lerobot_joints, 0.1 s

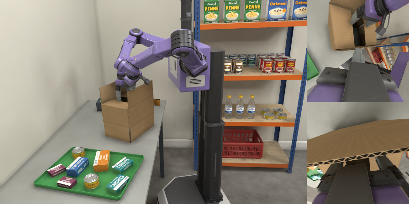R joints 115 34 57 114 80 77 -90, 429 -104 229, 0 0 -100, -64 -77 0, 94. L joints 148 52 32 132 -21 -39 -7, 380 78 345, 2 -67 -74, -76 -49 43, 0. Torso joints 825. Base. Camera 456 1507 777, -12 -93 -35, -99 15 -4
{"right_j1.pos": 114.7, "right_j2.pos": 33.6, "right_j3.pos": 56.5, "right_j4.pos": 114.4, "right_j5.pos": 80.5, "right_j6.pos": 76.6, "right_j7.pos": -89.6, "right_grip.pos": 100, "left_j1.pos": 147.8, "left_j2.pos": 52.3, "left_j3.pos": 32.5, "left_j4.pos": 132.1, "left_j5.pos": -21.0, "left_j6.pos": -38.7, "left_j7.pos": -6.9, "left_grip.pos": 0, "t1.pos": 825.3, "forward.pos": 0.0, "left.pos": 0.0, "turn_left.pos": 0.0}

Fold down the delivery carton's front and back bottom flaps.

{"right_j1.pos": 114.6, "right_j2.pos": 33.7, "right_j3.pos": 56.4, "right_j4.pos": 114.3, "right_j5.pos": 80.5, "right_j6.pos": 76.5, "right_j7.pos": -89.7, "right_grip.pos": 100, "left_j1.pos": 144.1, "left_j2.pos": 50.2, "left_j3.pos": 33.8, "left_j4.pos": 130.9, "left_j5.pos": -22.3, "left_j6.pos": -35.3, "left_j7.pos": -8.8, "left_grip.pos": 0, "t1.pos": 825.3, "forward.pos": 0.0, "left.pos": 0.0, "turn_left.pos": 0.0}
